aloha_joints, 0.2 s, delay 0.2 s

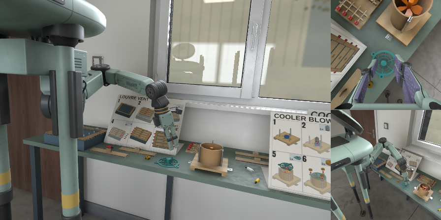R joints -21 107 87 135 93 72 -65, 506 -312 832, 21 -26 -94, -79 -62 -1, 42. Torso joints 589. Base. Camera -302 -538 1114, 94 30 -16, 32 -95 6
[-0.374, 1.862, 1.511, 2.348, 1.630, 1.260, -1.131, 0.35, 0.589, 0.000, 0.000, 0.000]

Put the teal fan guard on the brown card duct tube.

[-0.433, 1.834, 1.567, 2.422, 1.692, 1.235, -1.160, 0.35, 0.589, 0.000, 0.000, 0.000]
